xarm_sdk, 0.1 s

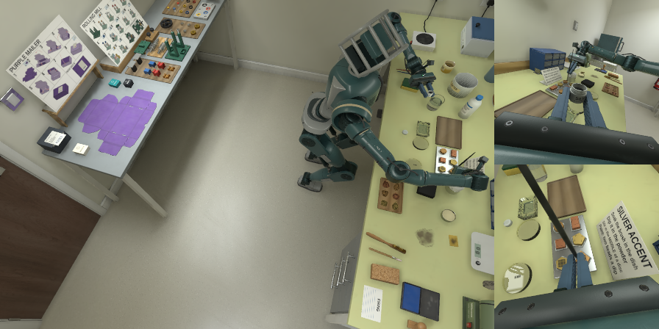R 589 -250 884, 1 69 -72, 100 -1 0, 5. L 401 85 975, 43 -90 -6, -90 -43 0, 24. Base. Camera -56 -1132 2184, -22 42 -88, 94 32 -8
right.set_servo_cartesian([589.3, -250.3, 884.5, 179.7, -43.9, 89.8])
right.set_gripper_position(36)
left.set_servo_cartesian([401.0, 85.4, 975.4, -179.3, -86.7, -65.2])
left.set_gripper_position(188)
base.move(0.0, 0.0, 0.0)

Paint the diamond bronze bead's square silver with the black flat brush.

right.set_servo_cartesian([596.5, -250.1, 884.5, 180.0, -43.9, 89.7])
right.set_gripper_position(4)
left.set_servo_cartesian([401.0, 85.3, 975.2, -179.4, -86.7, -65.1])
left.set_gripper_position(1)
base.move(0.1, 0.2, 0.0)
